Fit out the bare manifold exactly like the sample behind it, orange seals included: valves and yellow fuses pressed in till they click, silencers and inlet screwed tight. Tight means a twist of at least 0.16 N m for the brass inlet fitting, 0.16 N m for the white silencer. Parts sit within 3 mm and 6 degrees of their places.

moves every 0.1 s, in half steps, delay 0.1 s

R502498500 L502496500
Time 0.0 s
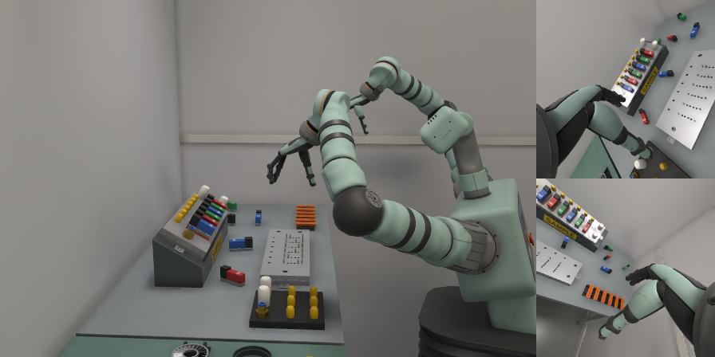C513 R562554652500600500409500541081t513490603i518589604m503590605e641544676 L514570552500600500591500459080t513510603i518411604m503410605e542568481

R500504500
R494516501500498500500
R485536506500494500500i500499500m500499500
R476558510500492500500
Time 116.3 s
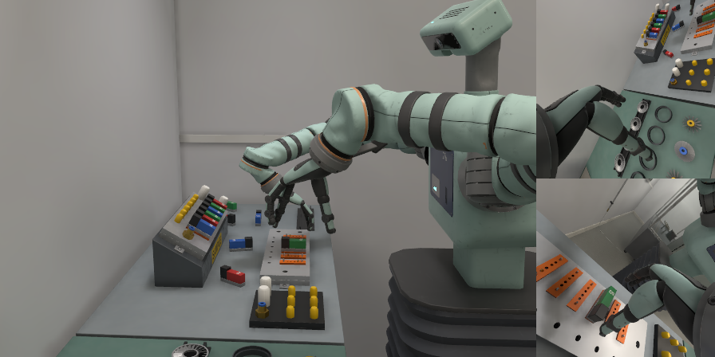C513 R516610590500600501598500478081t513492604i517586605m504586606e552551630 L513562447500600500584500446080t513510603i518411604m503410605e588521386

R503498503500610500500
R502498501498610500500
R502498501498610500500e572482543
R502498501500610500500
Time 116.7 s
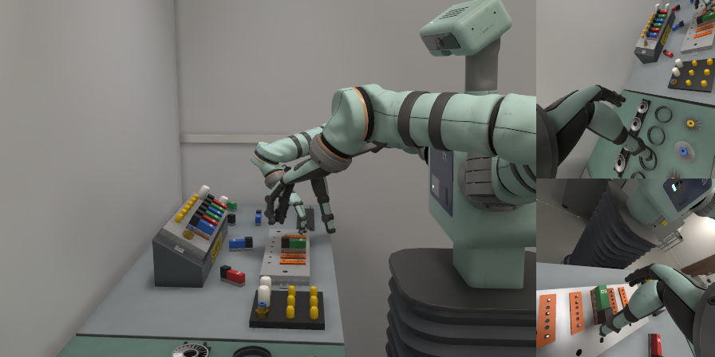C513 R516610590500600501552500414081t513493604i517586605m504586606e564551639 L513562447500600500584500446080t513510603i518411604m503410605e588521386

R502498500500610502500
R502498500499610502500
R502498501499608502500
R504498499499600502500
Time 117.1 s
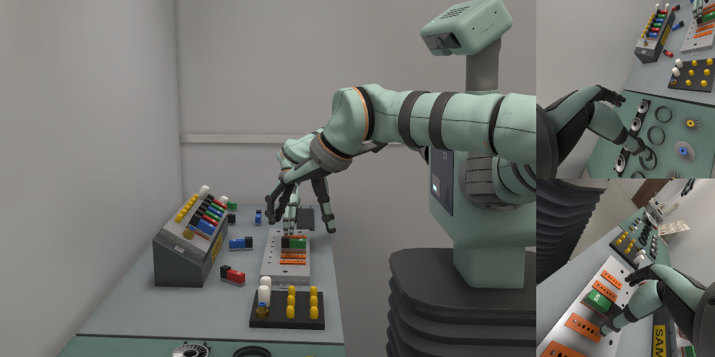C513 R515611591501600502462502408081t513493604i517586605m504586606e583542647 L513562447500600500584500446080t513510603i518411604m503410605e588521386

R503496497499590502500
R503496497498584500500
R503498497498586500500
R501498498500588502500
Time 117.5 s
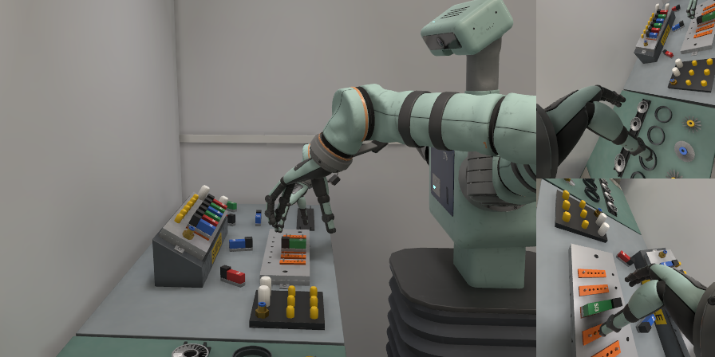C513 R516611591502600501412502452081t513493604i517586605m504586606e586539648 L513562447500600500584500446080t513510603i518411604m503410605e588521386

R500496498501596504500
R500496498501600504500e443532485
R492498492501570504500
R481500482502532501500
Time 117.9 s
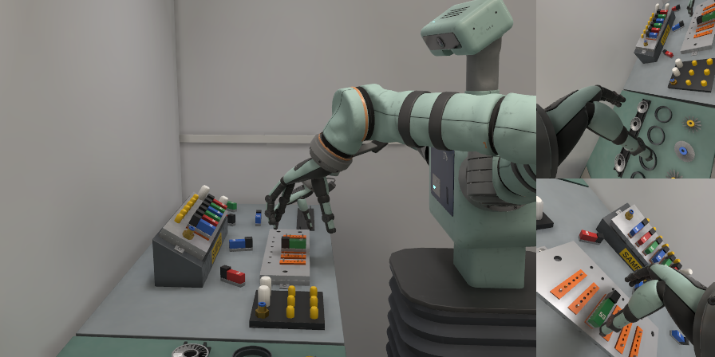C513 R516611590501600500401501513081t513493604i517586605m504586606e580544646 L513562447500600500584500446080t513510603i518411604m503410605e588521386

R465506467502516500500
R452512454500514500500
R437516443500518502500
R428520433500522502500
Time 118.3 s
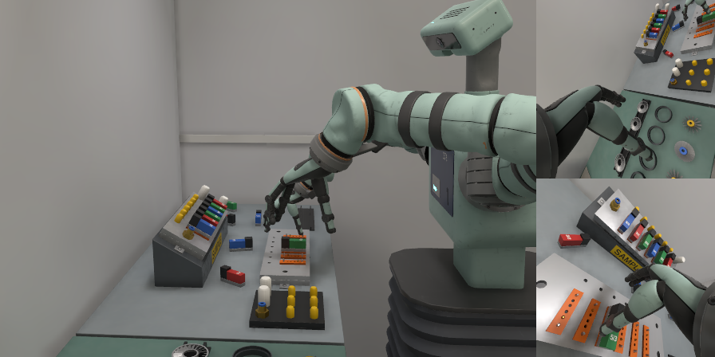C513 R508612584501600500405501532081t513493604i517586605m504586606e566551640 L513562447500600500584500446080t513510603i518411604m503410605e588521386

R426520429500522500500
R426518429500522502500
R430516432500520502500
R436516439500518502500
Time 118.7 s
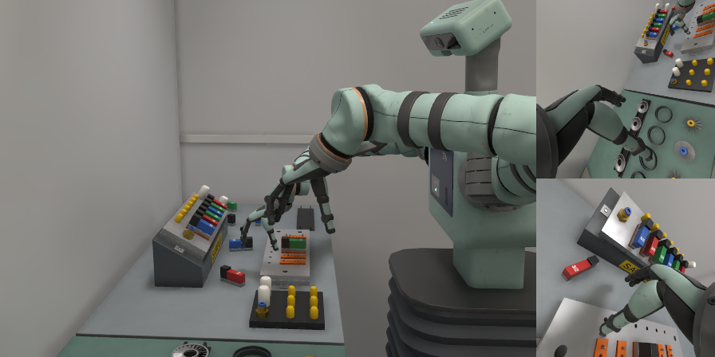C513 R489618567501600500413501549081t513493604i517586605m504586606e543562618 L513562447500600500584500446080t513510603i518411604m503410605e588521386

R447514451500516502500
R460510462500514502500
R474506475499508502500
R482502486499504502500
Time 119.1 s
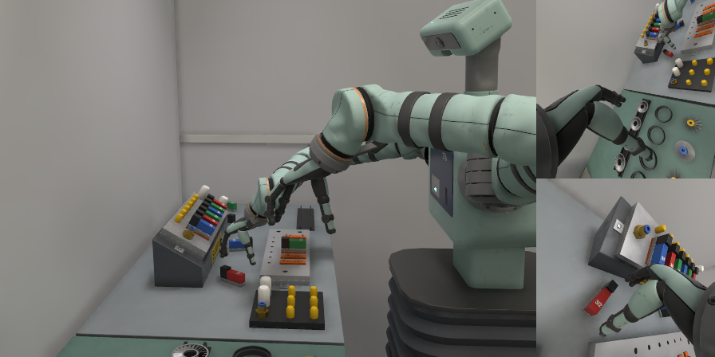C513 R478621556501600501419501559081t513493604i517586605m504586606e536565605 L513562447500600500584500446080t513510603i518411604m503410605e588521386

R493500496
R500498500
hold
hold
hold
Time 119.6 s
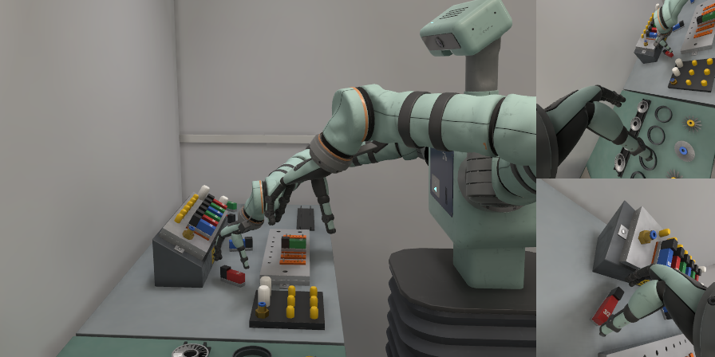C513 R477622555500600500420500560081t513493604i517586605m504586606e535565603 L513562447500600500584500446080t513510603i518411604m503410605e588521386

hold
R501498504
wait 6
R504506501500502502500
R506516499
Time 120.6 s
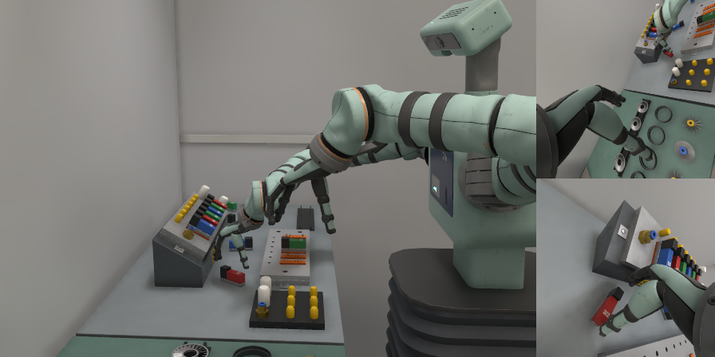C513 R476622555500600500420500560081t513493604i517586605m504586606e536566603 L513562447500600500584500446080t513510603i518411604m503410605e588521386

R504524499
R504528499500502500500t500503500i500496500m500498499
R504524501t500506500i500494500m500496499
R503516503i500494500m500495500
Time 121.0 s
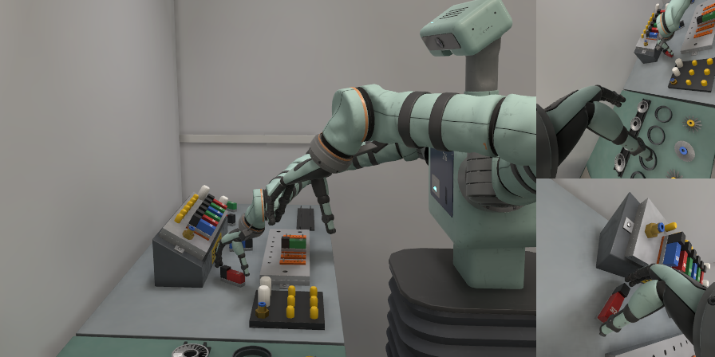C513 R477628554500600501421500561077t513494605i517583605m504585605e536569602 L513562447500600500584500446080t513510603i518411604m503410605e588521386

R502508501t500505500i500494500m500494500
R502500501t499505500i500494500m500494500
Rt500506500i500499500m500495500
Rt500501500m500495500
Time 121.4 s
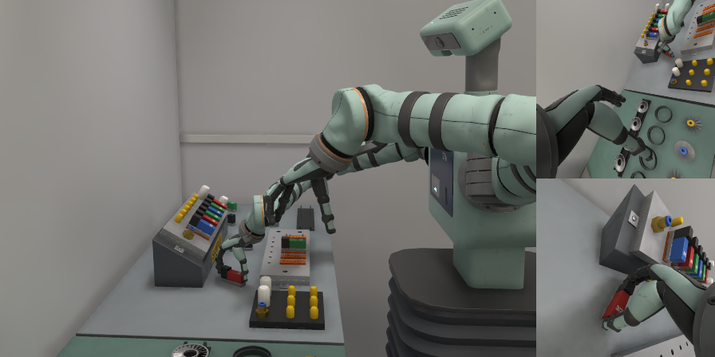C513 R477630555500600501421499561066t513499604i517578605m504579605e536570601 L513562447500600500584500446080t513510603i518411604m503410605e588521386

Rt500509501i500493501m500497501
Rt501526499i500481500m500491500
Rt502543493i500472497m500486499
Rt503547490i499470496m500484498
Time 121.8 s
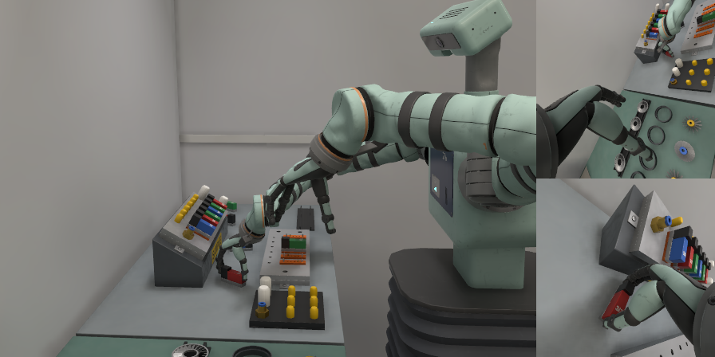C513 R477630555500600501421499561062t513501605i518576605m504577606e536570602 L513562447500600500584500446080t513510603i518411604m503410605e588521386

Ri499470495
Rm500484497
R502496501
R502484501
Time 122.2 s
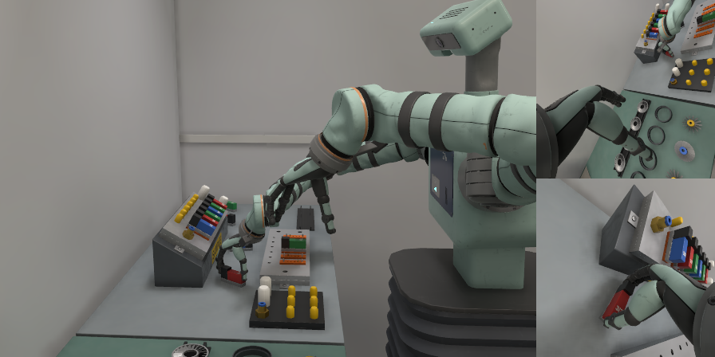C513 R477630555500600501421499561062t513502605i517576605m504576605e536570602 L513562447500600500584500446080t513510603i518411604m503410605e588521386

R505472503500498500500
R520464514500492500500
R539458528500484500500
R562456543500474500500
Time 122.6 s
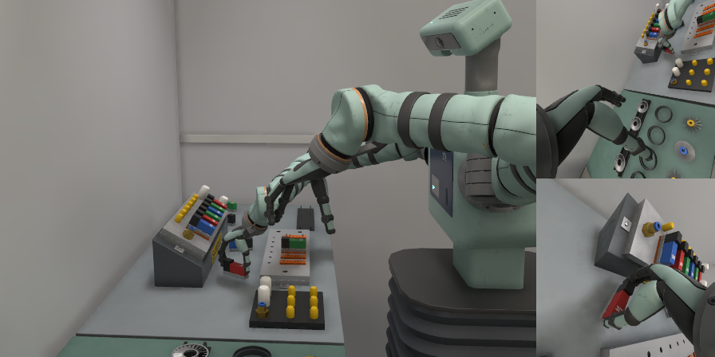C513 R480624556500600501418499558062t513502605i517576605m504576605e537567605 L513562447500600500584500446080t513510603i518411604m503410605e588521386

R578458553500466500500
R588468559500464498500e566464597
R592480560500462498500
R590490557500464498500
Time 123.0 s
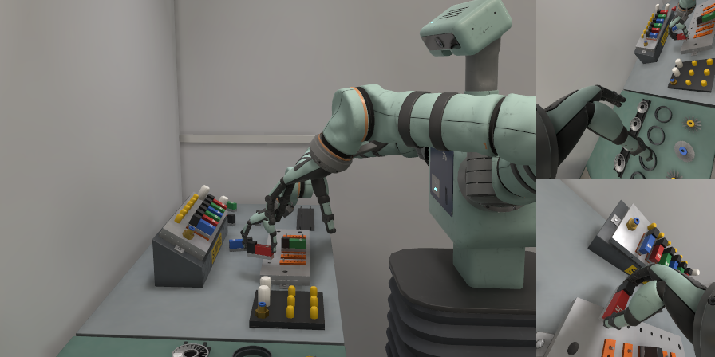C513 R499616569499600500405499532062t513502605i517576605m504576605e552559629 L513562447500600500584500446080t513510603i518411604m503410605e588521386

R580498553500466498500
R568504543501472498500
R553506535501478498500
R537506524500486498500
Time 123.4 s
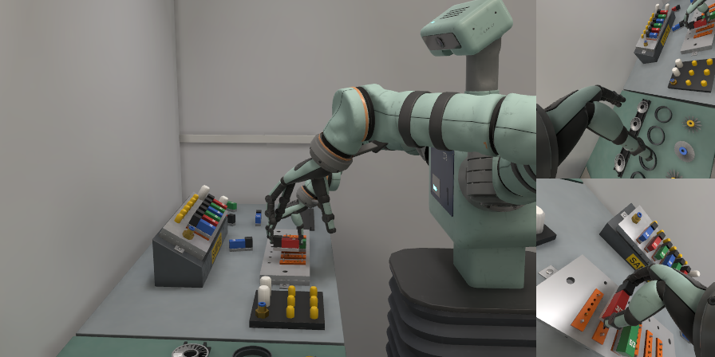C513 R512617578499600501401499513062t513502605i517575605m504576605e566555640 L513562447500600500584500446080t513510603i518411604m503410605e588521386

R522506515500492498500
R512504505
hold
hold
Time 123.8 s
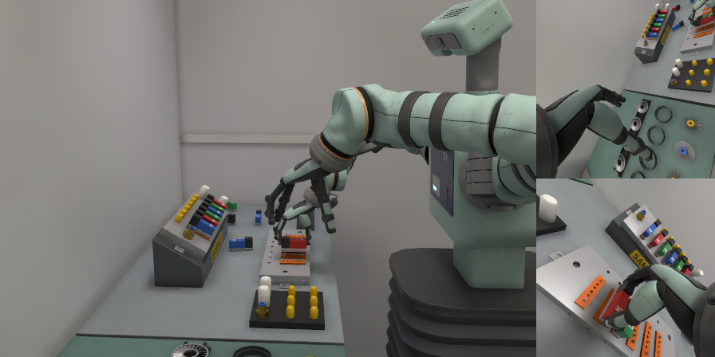C513 R516618581500600500400500507062t513502605i517575605m504576605e572553643 L513562447500600500584500446080t513510603i518411604m503410605e588521386

hold
R502496501
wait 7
R501498498
hold
hold
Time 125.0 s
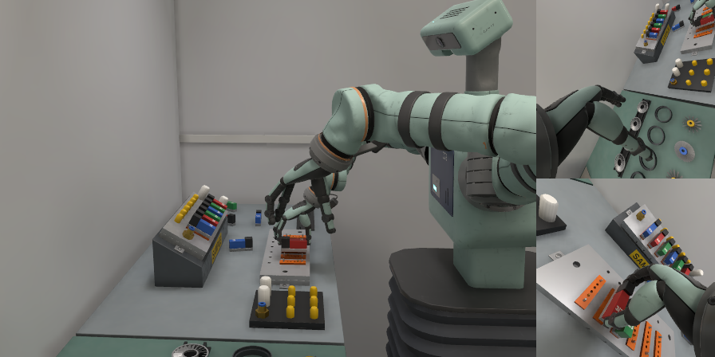C513 R516618581500600500400500507062t513502605i517575605m504576605e572553643 L513562447500600500584500446080t513510603i518411604m503410605e588521386

R502496501
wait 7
R500502500
R498508499500502502500
R500510498
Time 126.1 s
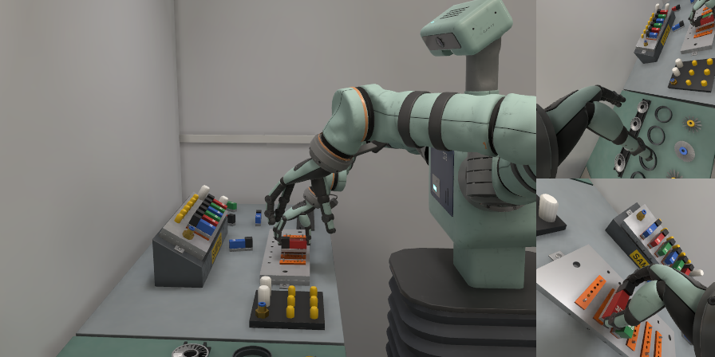C513 R516619581500600500400500508062t513502605i517575605m504576605e572554643 L513562447500600500584500446080t513510603i518411604m503410605e588521386

R502508500
hold
hold
hold
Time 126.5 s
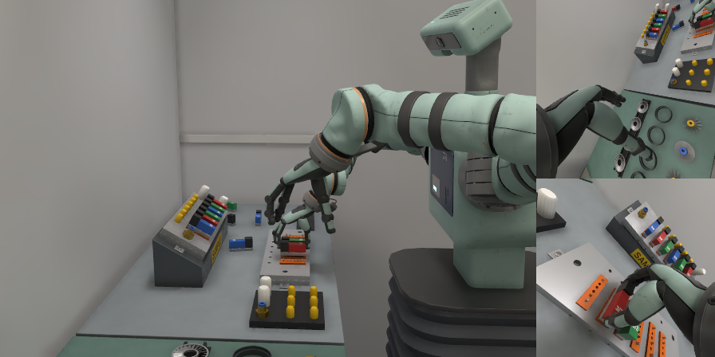C513 R516621581499600501400499508062t513502605i517575605m504576605e572555643 L513562447500600500584500446080t513510603i518411604m503410605e588521386

R502502500
R502508500
R502510500
R502514501
R500518502
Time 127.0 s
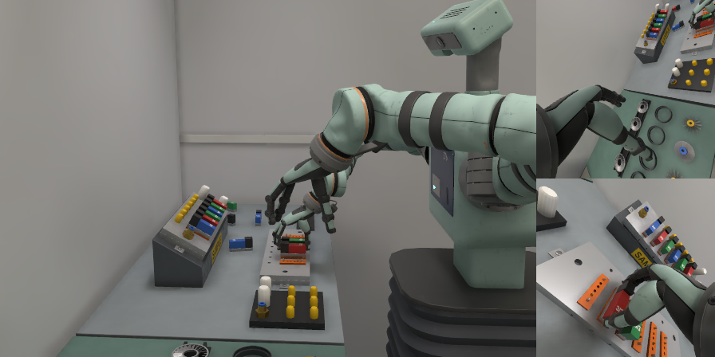C513 R516622581499600501400499508062t512502605i517575605m503576605e572556643 L513562447500600500584500446080t513510603i518411604m503410605e588521386

R500520502
R500520502
R500518502
R502510501
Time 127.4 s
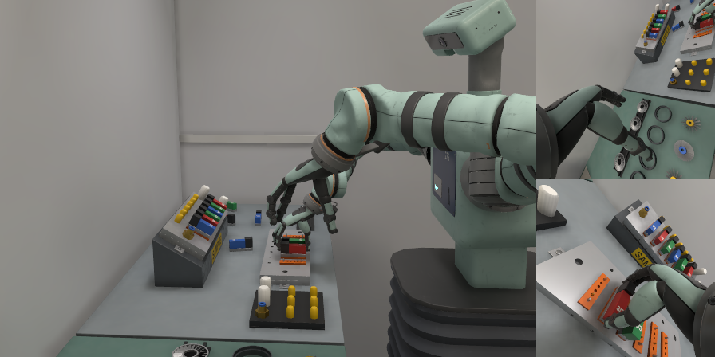C513 R516622581499600501400498508062t512501605i517575605m503576605e572557642 L514562447500600500584500446080t513510603i518411604m503410605e588521386

R502502501
R502496501
R502490500
R502490500
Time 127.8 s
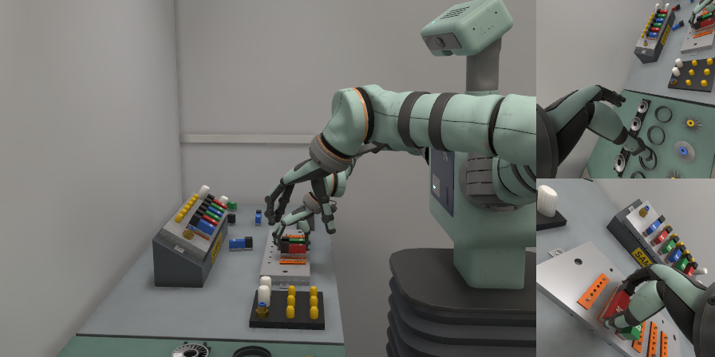C513 R516622581500600500400500508062t512502605i517575605m503576605e572556643 L513562447500600500584500446080t513510603i518411604m503410605e588521386

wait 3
Rt502536495i500477498m500489499
Rt500512500i500492500m500496500
Rt500499500i500501500m500501500
Rt500499500i500501500m500501500
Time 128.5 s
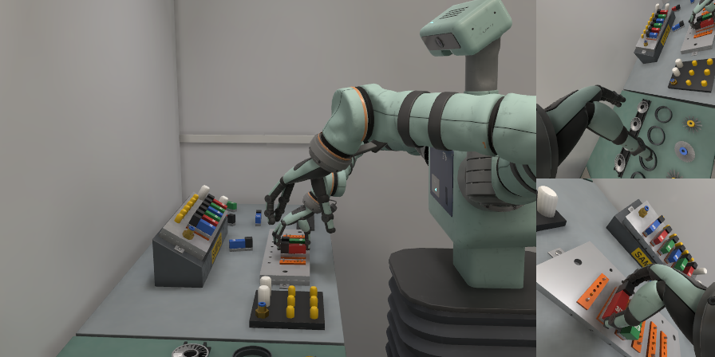C513 R516622581499600500400499508063t512501605i518576605m503577605e572556643 L513562447500600500584500446080t513510603i518411604m503410605e588521386

Rt500499500i500502500m500502500
Rt500499500i500502500m500502500
Rt500496500i500507500m500506500
R502496501t501494500i500508500m500507500
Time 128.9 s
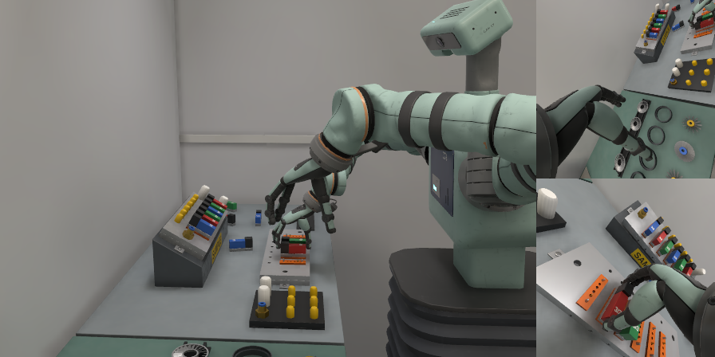C513 R516621581499600501400499508068t512498604i517578605m503579605e572556643 L513562447500600500584500446080t513510603i518411604m503410605e588521386

R501488504
R498476511500504500500t500499500i500501500
R493470532500516500500e508464506
R489468556500526500500e519462510
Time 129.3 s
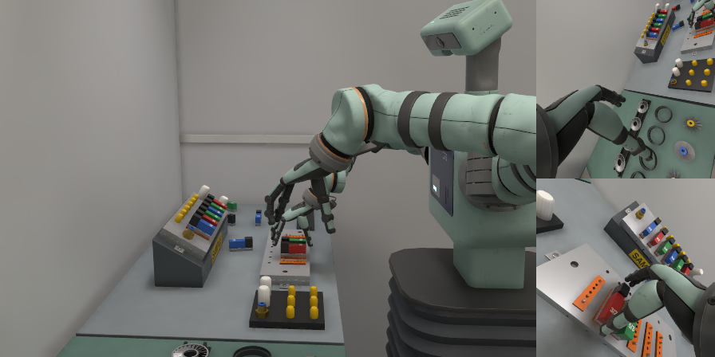C513 R515619582499600501400499510081t513493604i518586605m503585605e572554643 L513562447500600500584500446080t513510603i518411604m503410605e588521386

R484472572500534500500e526468512
R482478578500538500500
R481486583500538500500
R479490583500538500500
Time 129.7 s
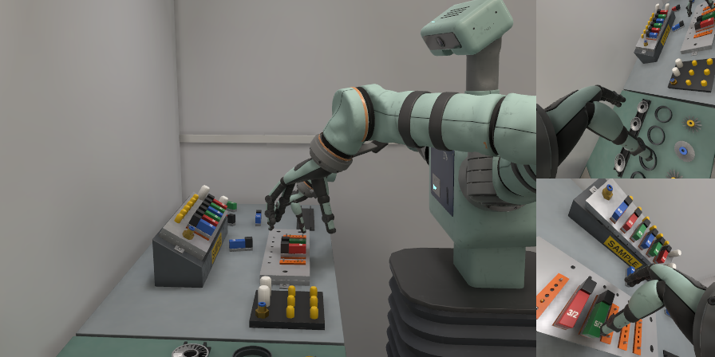C513 R512613596499600500406499533080t512493604i518585605m503586605e577546645 L513562447500600500584500446080t513510603i518411604m503410605e588521386

R481494583500538500500
R481496583502538500500
R481498583502538500500
R481496583500538502500
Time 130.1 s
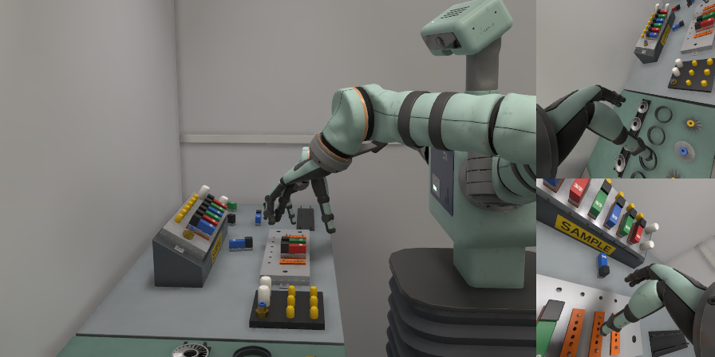C513 R506612617500600500421500562080t512493604i518585605m503586605e580543646 L513562447500600500584500446080t513510603i518411604m503410605e588521386

R481496583500538502500
R480496581502538500500
R480498581502538500500
R478498581500538502500
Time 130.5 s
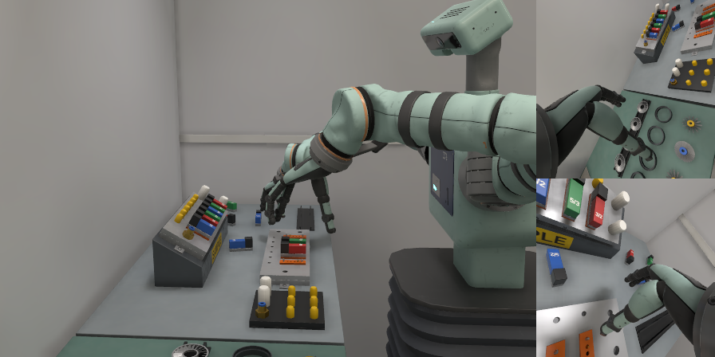C513 R501612635500600500443501582080t512493604i518585605m503586605e579544646 L513562447500600500584500446080t513510603i518411604m503410605e588521386

R478498581500538502500
R480498581502538500500
R480504581502538500500e464514486
R480508581502538501500
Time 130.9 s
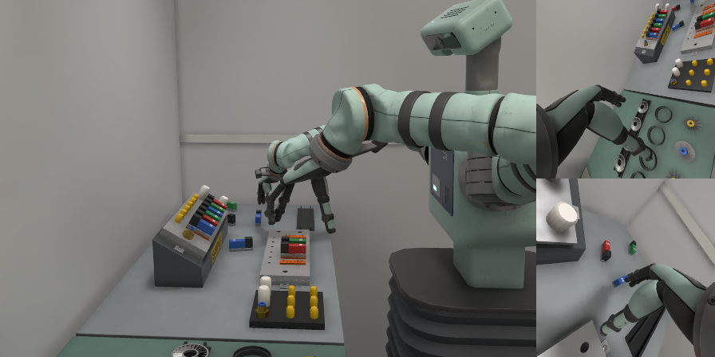C513 R496613653501600499469501595080t512493604i518585605m503586605e573547644 L513562447500600500584500446080t513510603i518411604m503410605e588521386

R480516579502538501500
R481522574502536501500
R486526563502530501500
R489526548502522501500
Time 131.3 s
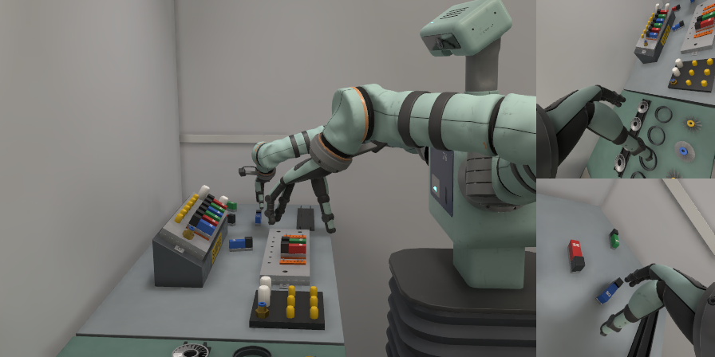C513 R492617671500600499497501600080t512493604i518585605m503586605e564554639 L513562447500600500584500446080t513510603i518411604m503410605e588521386

R493520530502514500500
R497512515502508500500
R499504506502504501500
hold
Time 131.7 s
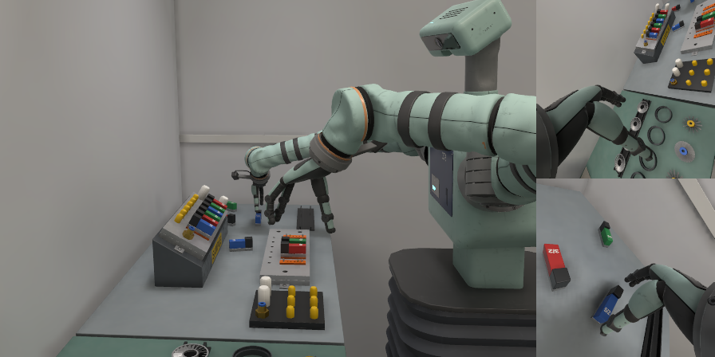C513 R490621677500600499507501600080t512493604i518585605m503586605e559557635 L513562447500600500584500446080t513510603i518411604m503410605e588521386

hold
hold
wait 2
R501496498
hold
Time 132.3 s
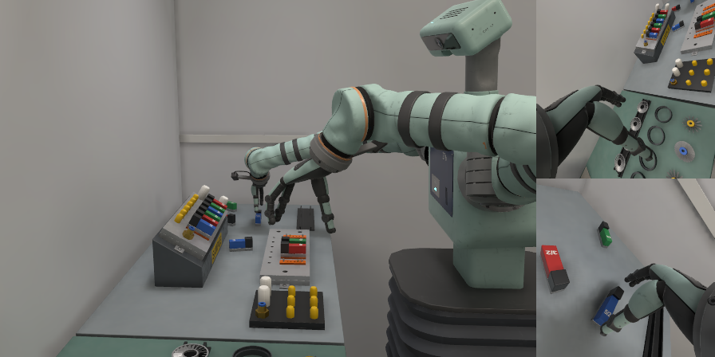C513 R490621677500600500507500600080t512493604i518585605m503586605e559557635 L513562447500600500584500446080t513510603i518411604m503410605e588521386

R503496497
hold
hold
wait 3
R502508500502496500500
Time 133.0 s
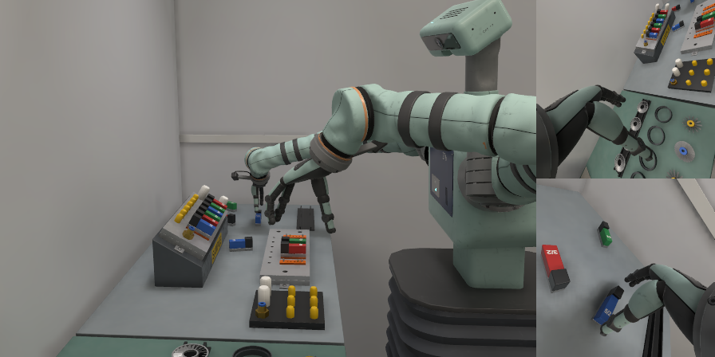C513 R490621677500600500507500600080t512493604i518585605m503586605e559557635 L513562447500600500584500446080t513510603i518411604m503410605e588521386

R502518500502492500500
R502524500
R502526501500498500500t500503500i500497500m500497500
R502524501t500505500i500495500m500495500
